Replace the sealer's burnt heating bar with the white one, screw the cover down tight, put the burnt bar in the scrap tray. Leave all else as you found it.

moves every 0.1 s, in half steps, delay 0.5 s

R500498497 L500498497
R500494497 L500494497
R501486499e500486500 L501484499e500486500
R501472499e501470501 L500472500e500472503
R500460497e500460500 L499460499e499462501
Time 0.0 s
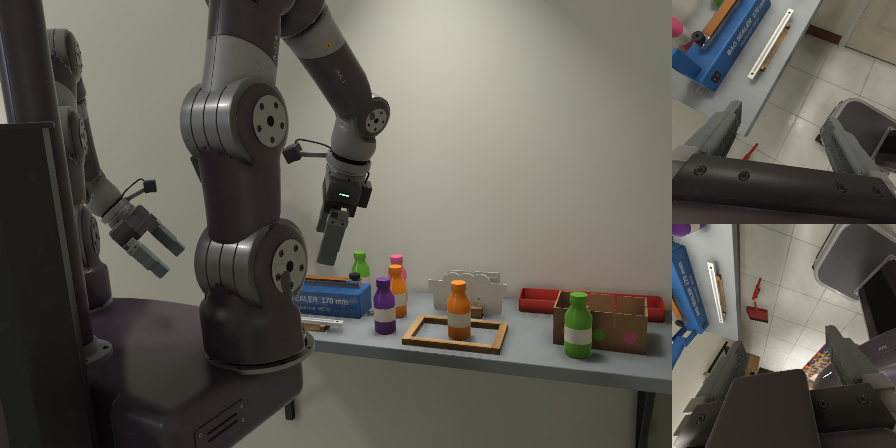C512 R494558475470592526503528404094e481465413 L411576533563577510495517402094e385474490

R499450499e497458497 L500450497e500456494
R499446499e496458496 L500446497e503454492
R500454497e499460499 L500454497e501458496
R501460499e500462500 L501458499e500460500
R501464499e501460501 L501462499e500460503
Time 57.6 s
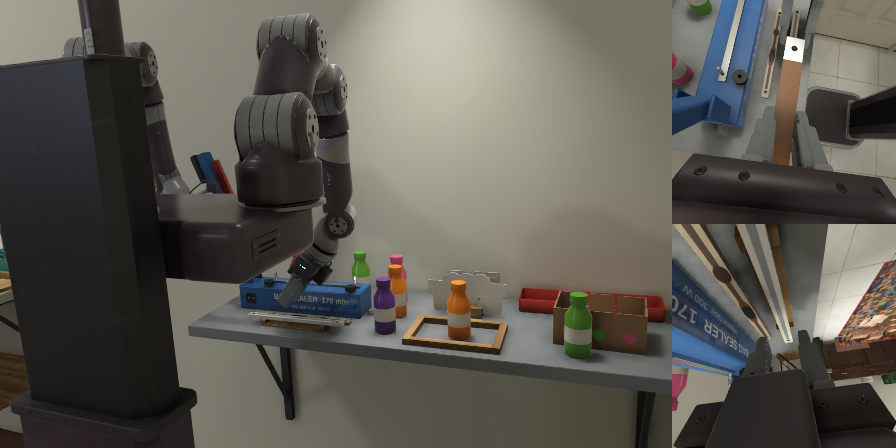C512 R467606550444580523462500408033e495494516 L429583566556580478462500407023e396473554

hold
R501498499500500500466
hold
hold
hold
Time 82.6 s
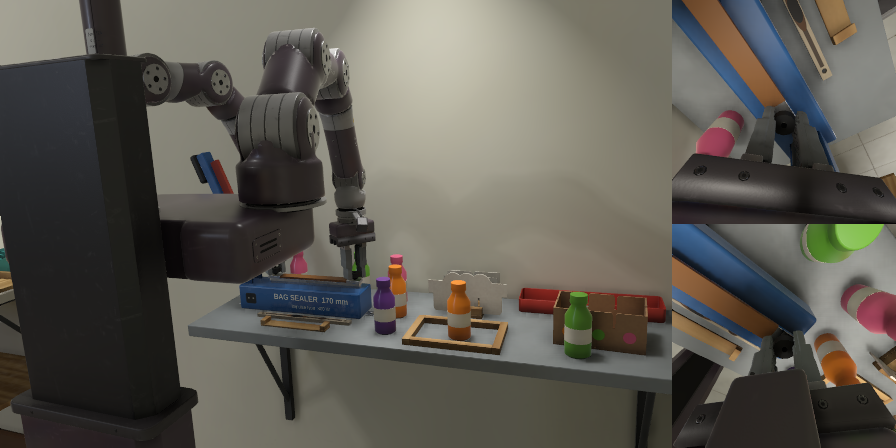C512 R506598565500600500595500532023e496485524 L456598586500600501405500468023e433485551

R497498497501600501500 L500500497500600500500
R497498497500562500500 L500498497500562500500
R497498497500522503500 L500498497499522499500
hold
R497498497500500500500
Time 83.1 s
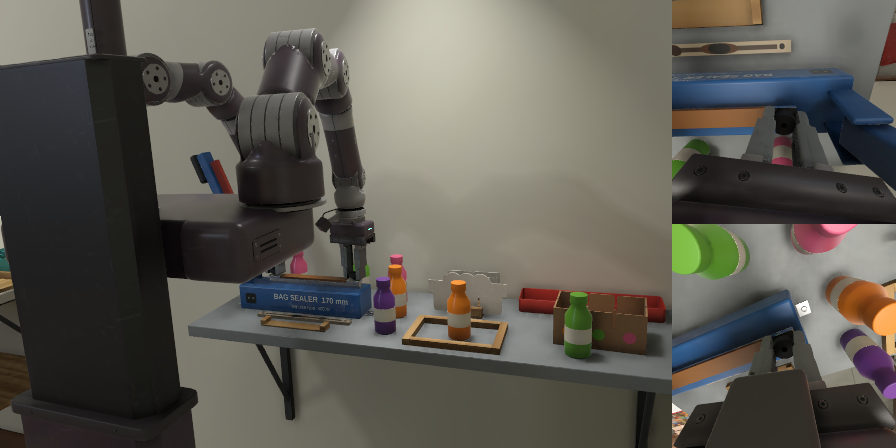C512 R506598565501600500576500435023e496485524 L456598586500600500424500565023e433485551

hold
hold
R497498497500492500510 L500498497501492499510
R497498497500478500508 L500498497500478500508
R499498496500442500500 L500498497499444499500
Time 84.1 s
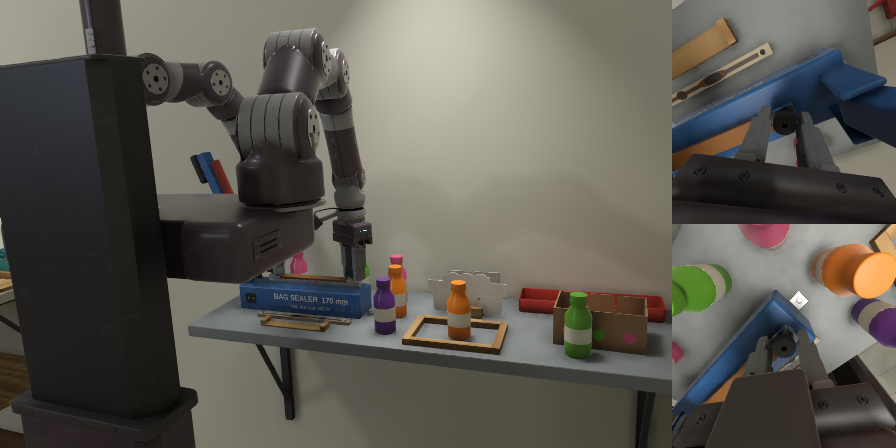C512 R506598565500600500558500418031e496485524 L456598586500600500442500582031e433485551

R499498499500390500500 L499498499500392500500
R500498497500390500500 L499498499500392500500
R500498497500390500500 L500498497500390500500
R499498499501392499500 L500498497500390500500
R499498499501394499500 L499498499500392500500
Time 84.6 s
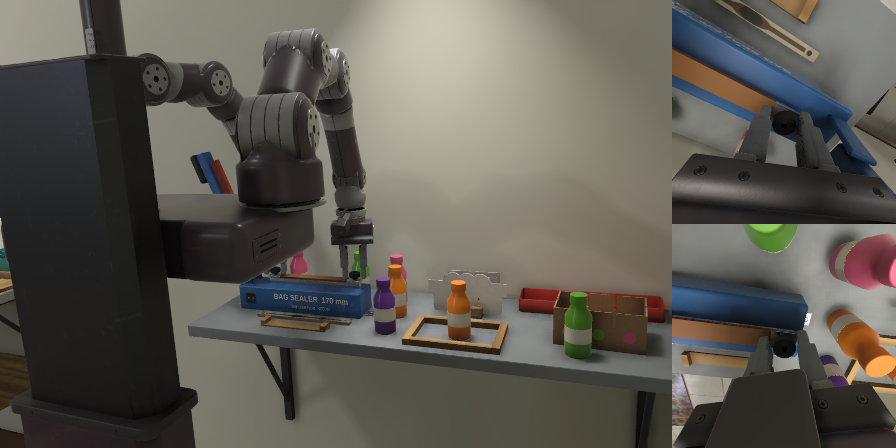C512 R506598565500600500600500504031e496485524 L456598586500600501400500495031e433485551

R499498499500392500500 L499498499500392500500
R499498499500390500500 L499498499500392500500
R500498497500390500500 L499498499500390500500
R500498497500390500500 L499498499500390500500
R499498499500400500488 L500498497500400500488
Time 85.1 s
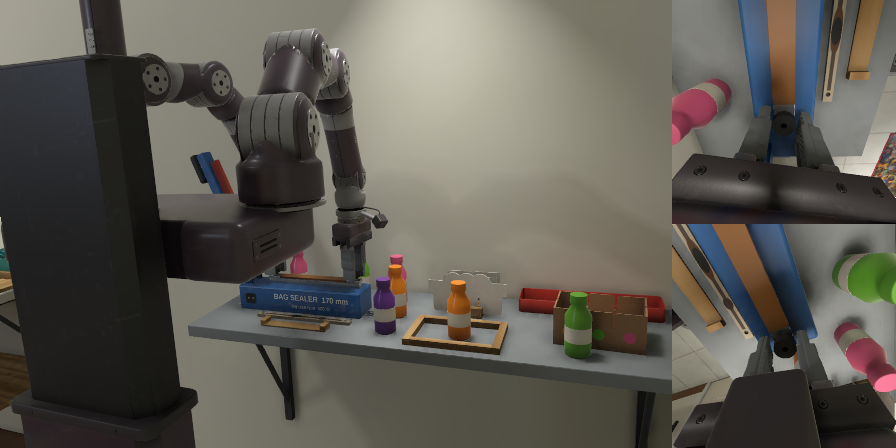C512 R506598565500600500547500588031e496485524 L456598586499600500453500412031e434485551

R499498499501446499500 L500498497500444500500
R500498497500500500500 L500498497500500500493
R500498497501552501492 L500498497500554500500
R500498497500592500500 L500498497500592500500
R500498497500608500500 L500498497501606499500
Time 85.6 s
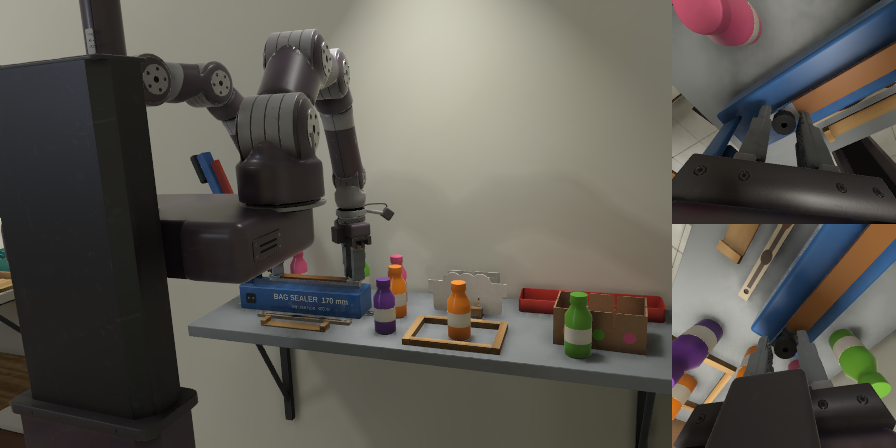C512 R506598565500600499449501586030e496485525 L456598586500600500551500414027e433485551

R500498497500608500504 L499498499501606499500
R500498497500608500500 L499498499500608500500
R500498497500608500500 L500498497500608500500
R500498497500608500500 L500498497501610499500
R500498494500608500500 L500498497501610499500
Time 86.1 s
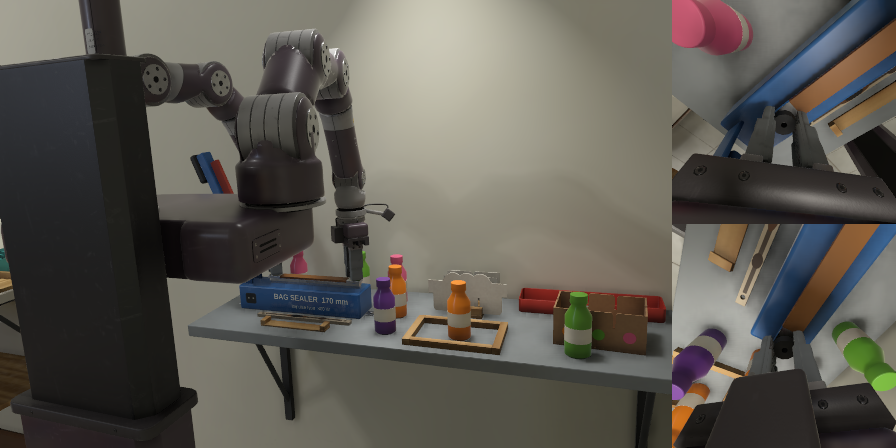C512 R506598565500600500480500598023e496485525 L456598586499600500520500402023e434485551

R500498494500608500500 L500498497501608499500
R500498494500608500500 L500498497501608499500
R499498496500610500500 L500498497501608499500
R499498496500610500500 L500498497501608499500
R497498494500610500500 L500498497501610499500
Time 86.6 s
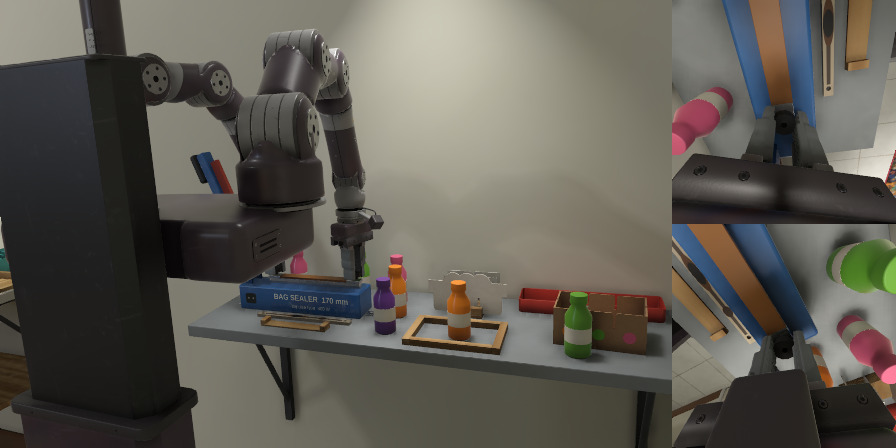C512 R506599566500600500574500568023e496485525 L456598586500600500426500433023e433485551

R497498494500608500500 L500498497501608499500
R497498494500608500500 L500498497500608497500
R497498494500600500500 L500498497500602497500
R497498494500562500500 L500498497501562499500
L500498497500522500500
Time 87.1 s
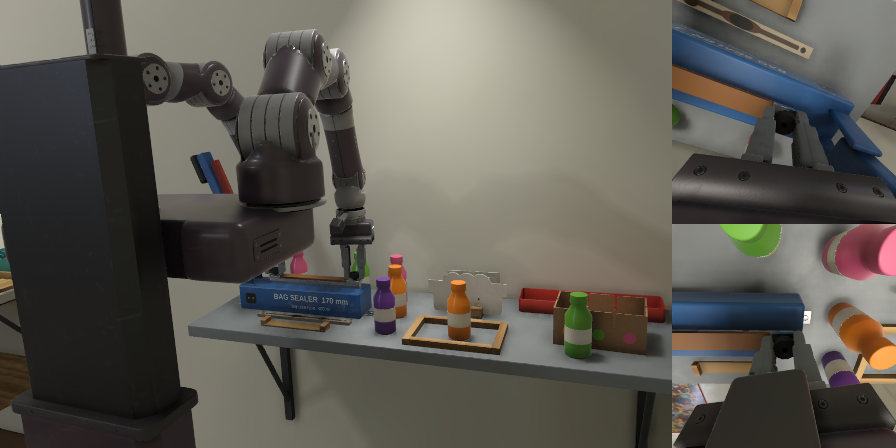C512 R506599566500600500596500471023e496485525 L456598586500600500404500528023e433485551

hold
hold
R500498497500500500500
hold
hold
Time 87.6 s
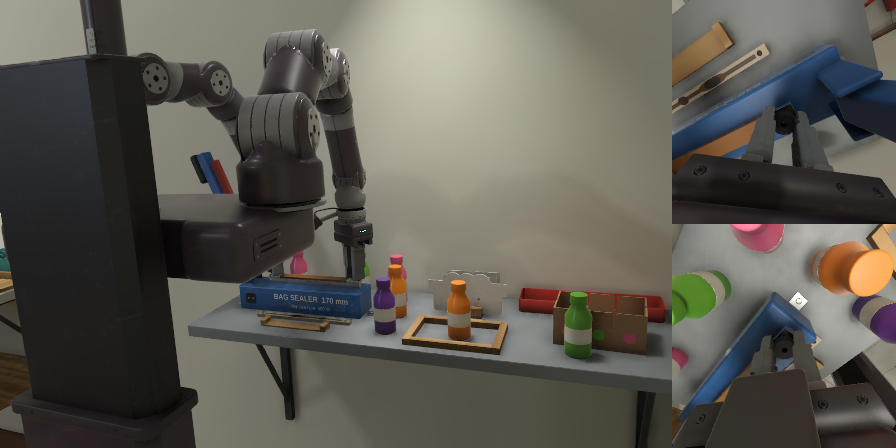C512 R507599565501600500547500411023e496485525 L456598586500600500453500588023e433485551

hold
R500498497500500500500
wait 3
R500498497500498500510 L500498497500498500510
R497498497500492500508 L500498497500492500508
R497498497500478500500 L500498497501480499500
R497498497500442500500 L499498499501444499500
R499498499500408500500 L499498499499410499500
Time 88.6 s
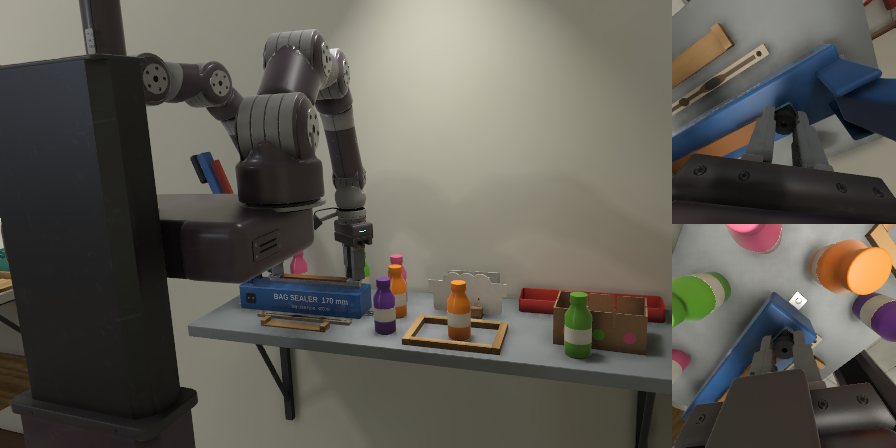C512 R507599565500600500546500411023e496485525 L456598586500600500453500589023e433485551

R499496499500396500500 L499498499499394499500
R499498499500394500500 L499498499500392500500
R499498499500392500500 L499498499499392501500
R499498499500392500500 L499498499499392501500
R500498500500390500500 L499498499500392500500
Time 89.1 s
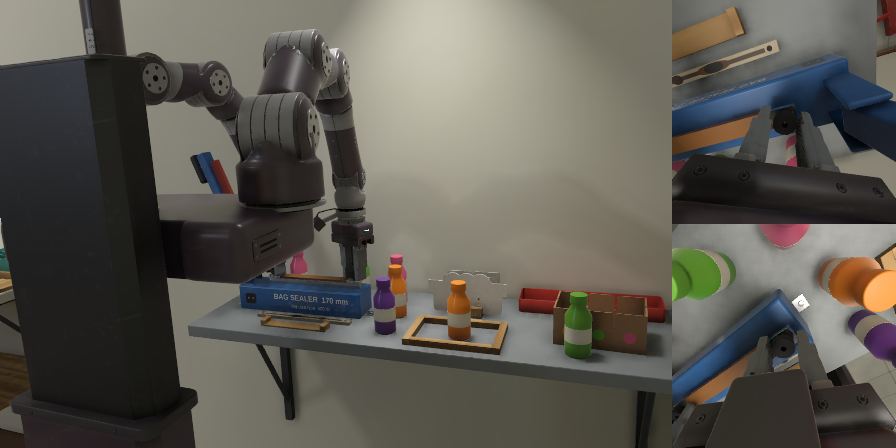C512 R506599565500600500572500430031e496485525 L456598586501600501428500570031e433485551

R500498500500392500500 L499498499500392500500
R500498497500392500500 L499498499500392500500
R500498497501392499500 L500498497500392500500
R499498499501392499500 L500498497500392500500
R499496499500390500500 L499498499500390500500
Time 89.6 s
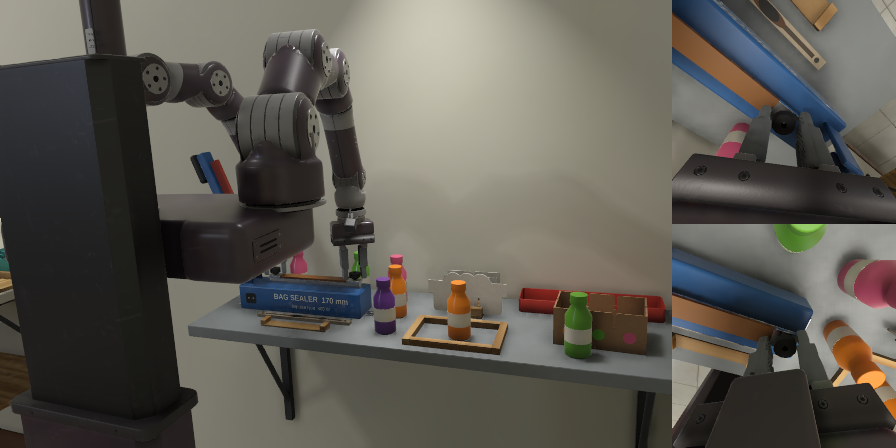C512 R506599565500600500597500525031e496485525 L456598586500600500403500475031e433485551

R499496499500390500500 L499498499500390500500
R499498499500392500500 L499498499500390500500
R500498497500392500500 L500498497501392501500
R500498497500400500488 L500498497501400501488
R499498499500446500500 L499498499500446500500
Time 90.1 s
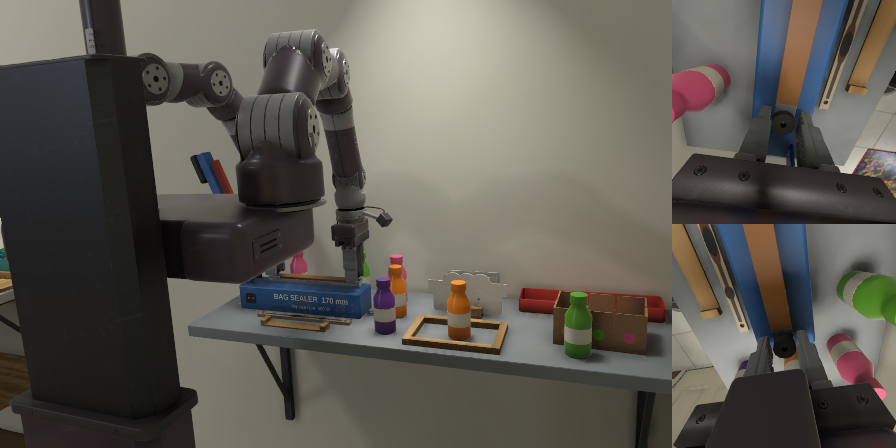C512 R506598565500600500528500596031e496485525 L456598586500600500472500404031e433485551

R499498499500500500500 L499498499500500500500
R499498499503552500492 L500498497500552500500
R499498499501590499500 L500500497500592500500
R499498499500606500500 L500500497500608500492
R499498499501608501500 L500500497500608500500
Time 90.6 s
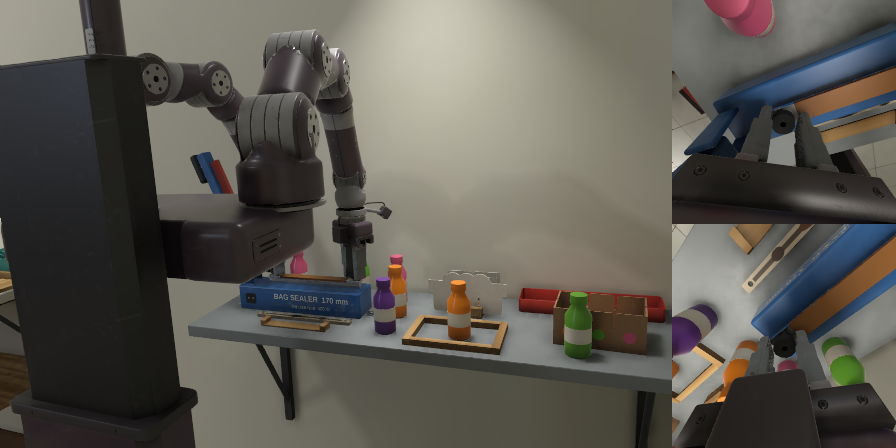C512 R506598565500600499438500579024e496485525 L456598586499600500562500422025e434485551

R499498499501608501500 L500500497500608500500
R499498499500610500500 L500500497500610500500
R499500499500610500500 L500500497499610499500
R499500499501608501500 L500500497499610499500
R499500499501608501500 L500500497501610499500
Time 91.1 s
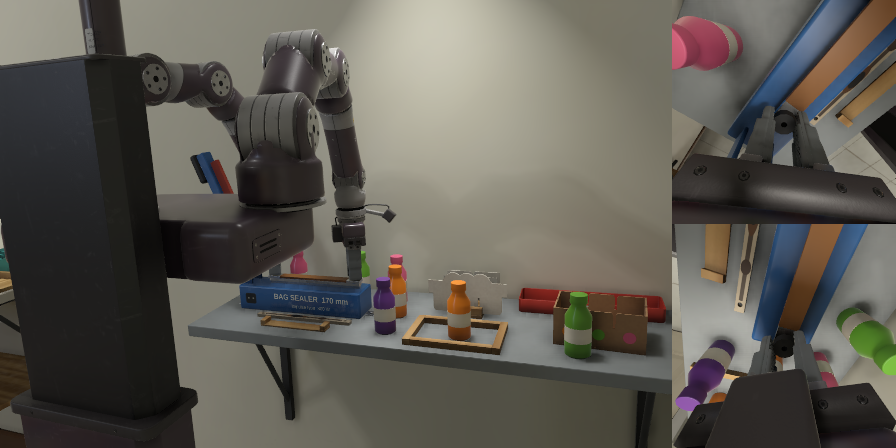C512 R506598565500600500500500600024e496485525 L456598586499600500501500400024e434485551

R499500499501608501500 L500500497501608499500
R499500499500610500500 L500500497500608500500
R499500499500608500500 L500500497500608500500
R499500499501608501500 L500500497500610500500
R499500499501610501500 L500500497500608500500
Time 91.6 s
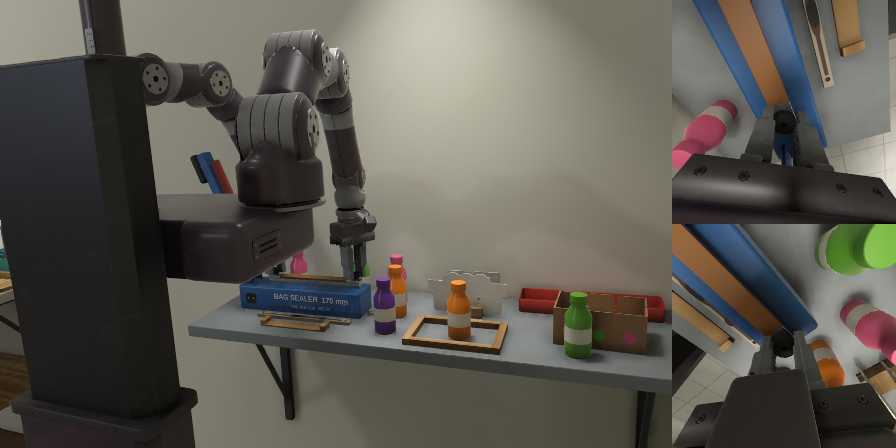C512 R506598565500600500586500551024e496485525 L456598586500600501414500449024e433485551

R499500499500608500500 L500500497500608500500
R499500499500602500500 L500500497500602500500
R499500499501564501500 L500500497500564500500
hold
R499500499500504500500
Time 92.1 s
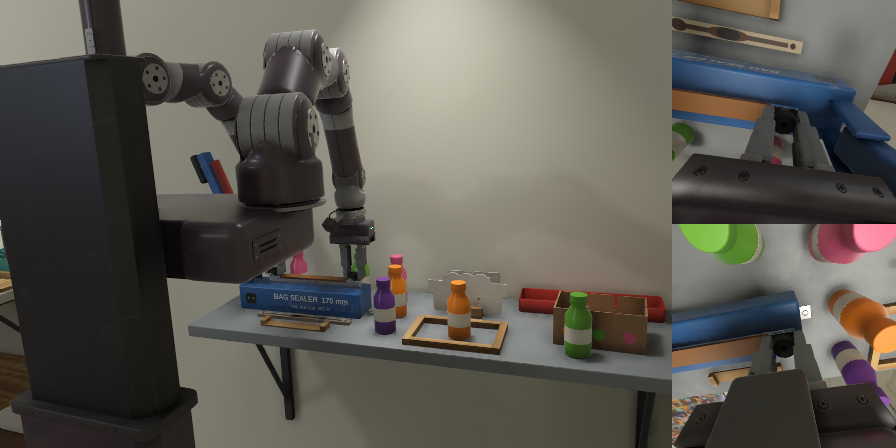C512 R506598565500600500588500453024e496485525 L456599586500600500412500548024e433485551

hold
hold
L499498499500500500500
hold
hold
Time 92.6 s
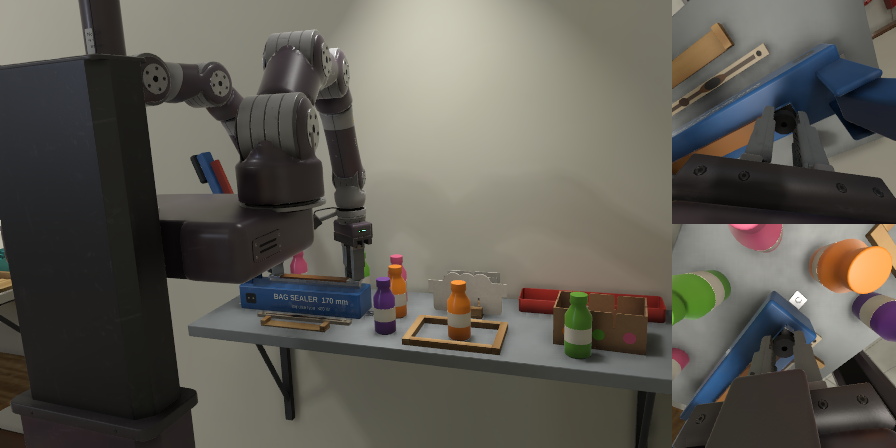C512 R506598565500600500546500411024e496485525 L456599586500600500454500589024e433485551

hold
R499500499500492500510 L500498497500492500510
R499500499500476500507 L500500497500478500507
R499500499500442500500 L499500499500442500500
R500498497500410500500 L499498499500410500500
R500496497500394500500 L499498499500394500500
R499496499500392500500 L499498499500392500500
R499498499500392500500 L499498499500390500500
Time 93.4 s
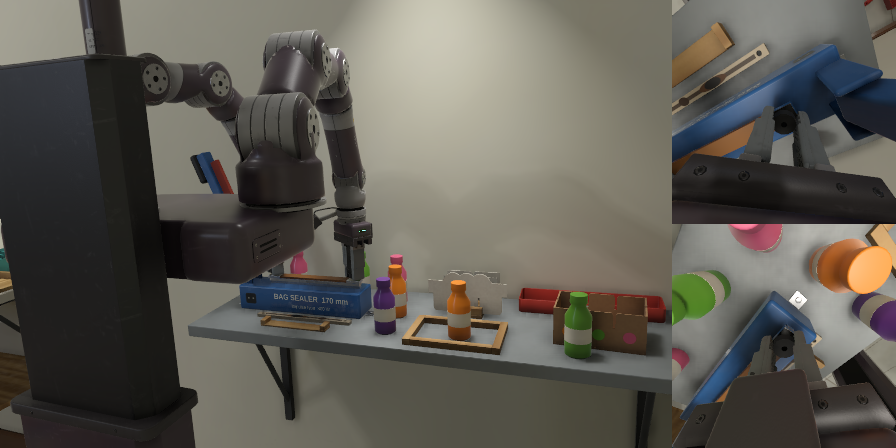C512 R506598565500600500548500412030e496485525 L456599586500600500452500588034e433485551

R499500499500392500500 L499498499500392500500
R500498497500390500500 L500498497500392500500
R500498497500392500500 L500498497500392500500
R499498499500392500500 L499498499500392500500
R499498499501392499500 L499498499500392500500
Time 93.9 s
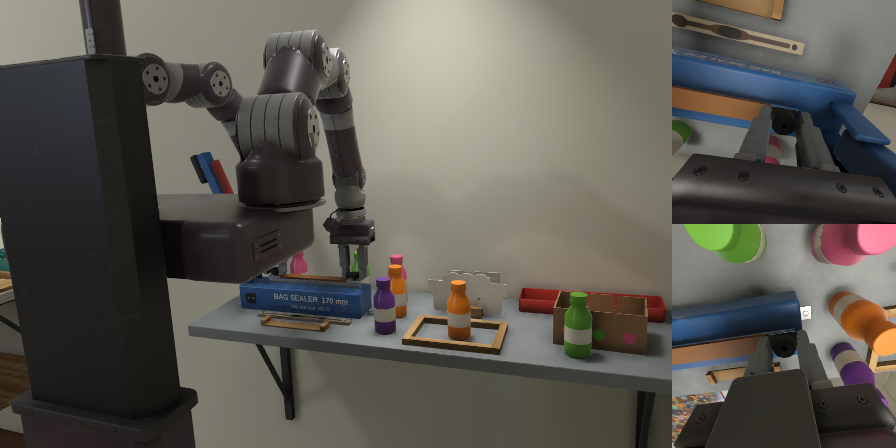C512 R506598565500600500597500474031e496485525 L456599586500600500403500526031e433485551

R499498499501392499500 L499498499500392500500
R499498499500394500500 L499498499500392500500
R500498497500392500500 L499498499500392500500
R500498497500392500500 L500498497500392500500
R499498499500392500500 L500498497500392500500
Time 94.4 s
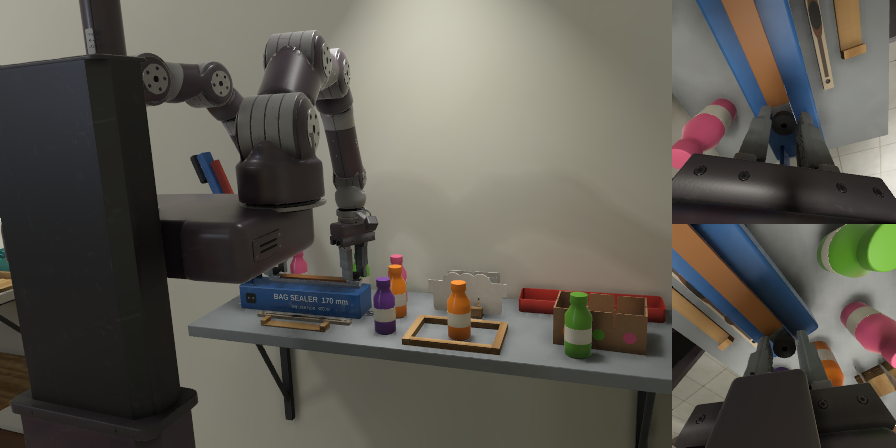C512 R506598565500600500572501570031e496485525 L456599586500600500428500430031e433485551

R499498499500400500488 L499498499500400500488
R499498499500444500500 L499498499500444500500
R499498499500500500500 L500498497500500500500
R499498499501552499500 L500498497500554500500
R499498499501592499500 L500498497500592500491
